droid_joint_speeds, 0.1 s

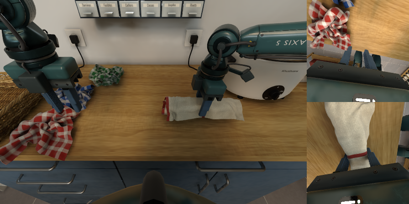R joints 118 40 -113 108 -71 79 -26, 429 -158 955, 0 1 -100, -100 3 0, 49. L joints 123 57 -99 122 -65 96 -114, 349 216 1031, 0 0 -100, 1 -100 0, 36. Torso joints 324. Base. Head 0 42. Camera 113 0 1259, 74 0 -67, 0 -100 0

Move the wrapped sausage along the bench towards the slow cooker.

[0.08, 0.60, -0.07, 0.17, -0.13, 0.18, -0.37, 0.57, 0.00, 0.00, 0.00, 0.00, 0.00, 0.00, 0.00, 0.67, 0.000, 0.000, 0.000, 0.00, 0.00, 0.00]
